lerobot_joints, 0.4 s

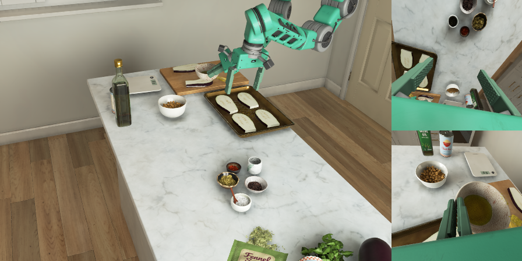R joints -56 -37 45 80 103 86 26, 375 2 148, 78 -18 -60, 7 -93 37, 6. L joints 35 -44 82 78 126 149 -165, 334 432 306, 12 -6 -99, 95 31 9, 104. Torso joints 547. Base. Camera 690 1664 960, -13 -83 -55, -99 15 2
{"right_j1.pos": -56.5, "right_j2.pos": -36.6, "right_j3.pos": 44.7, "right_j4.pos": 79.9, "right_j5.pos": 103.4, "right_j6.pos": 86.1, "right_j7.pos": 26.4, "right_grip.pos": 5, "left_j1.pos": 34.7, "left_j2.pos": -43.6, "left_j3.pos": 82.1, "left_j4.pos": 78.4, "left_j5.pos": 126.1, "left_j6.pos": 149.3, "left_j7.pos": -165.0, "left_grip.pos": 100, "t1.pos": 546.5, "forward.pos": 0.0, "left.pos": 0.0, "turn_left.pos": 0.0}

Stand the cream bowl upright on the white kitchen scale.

{"right_j1.pos": -56.6, "right_j2.pos": -36.6, "right_j3.pos": 44.7, "right_j4.pos": 79.9, "right_j5.pos": 103.2, "right_j6.pos": 86.3, "right_j7.pos": 26.3, "right_grip.pos": 0, "left_j1.pos": 34.7, "left_j2.pos": -43.6, "left_j3.pos": 82.1, "left_j4.pos": 78.4, "left_j5.pos": 126.1, "left_j6.pos": 149.3, "left_j7.pos": -165.1, "left_grip.pos": 100, "t1.pos": 546.6, "forward.pos": 64.5, "left.pos": -78.4, "turn_left.pos": -0.1}
